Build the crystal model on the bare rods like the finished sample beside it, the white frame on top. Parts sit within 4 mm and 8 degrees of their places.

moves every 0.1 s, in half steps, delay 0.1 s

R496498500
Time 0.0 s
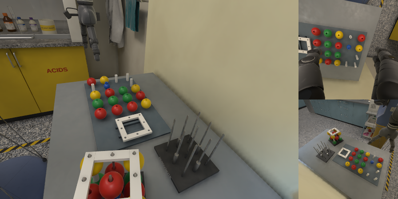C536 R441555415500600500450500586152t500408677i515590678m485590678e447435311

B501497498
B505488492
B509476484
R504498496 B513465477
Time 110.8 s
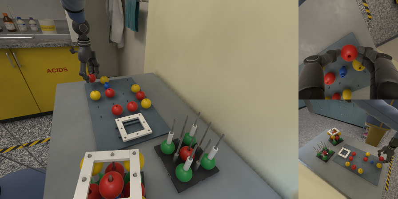C536 R427597430500600501517499599042t500468676i515532677m485533678e466472337

R587442427500510500500e530464401
R602460416498512502500e533478391
R606468415498512502500e530484393
R606468415498512500500e524484396
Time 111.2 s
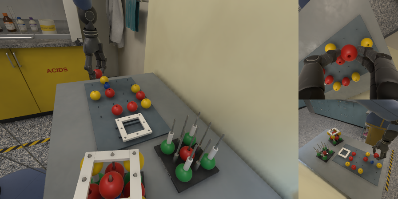C536 R443584417500600501523499597042t500468676i515532678m485532678e472463317

R602468416500512498500e510462401
R602468416500512498500e499450410
R602466418498510498500e497458414
R604468418498512500500e501480416
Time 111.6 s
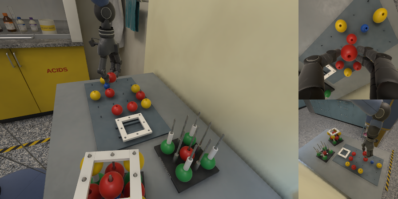C536 R466578398500600501531499595042t500468676i515532678m485532678e474455296

R604470418500512500500e503492415
R606468415500512498500e502494420
R604468416498510498500e498494428
R602468416498512498500e497496436
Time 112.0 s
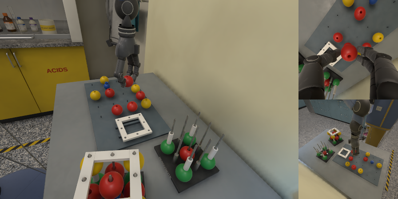C536 R489572380500600501539499592042t500468676i515532678m485532678e474451277

R602466416498512498500e495496440
R602466416498512500500e496498448
R604468416500512500500e495496456
R604470416500512498500
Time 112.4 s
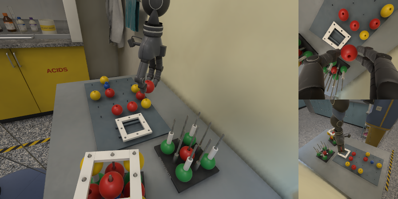C536 R508567364499600500546500589042t500468676i515532678m485532678e473450263

R604472416498512496500
R604476416498512498500
R604482416498512498500e501508488
R604492416498510498500e504510498
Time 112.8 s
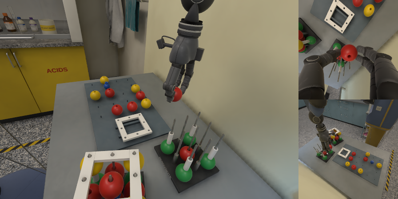C536 R533561344499600500554500584042t500468676i515532678m485532678e472450256

R594496424498510498500e506516506
R576498440500508498500e509518509
R549500460500506498500
R526498478498504496500
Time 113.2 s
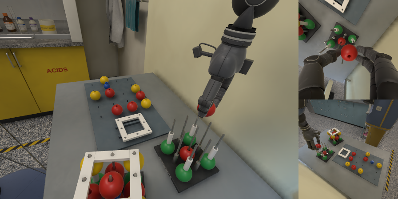C536 R554561327499600501560500580042t500468676i515532678m485532678e473452255

R509496493
R500496500
hold
hold
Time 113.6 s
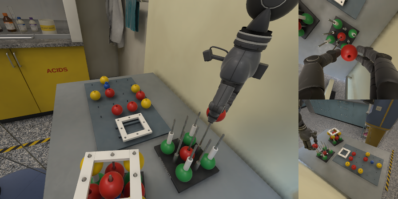C536 R558561324500600500562500579042t500468676i515532678m485532678e473452255

hold
hold
R494504502
R494514502
R494522502
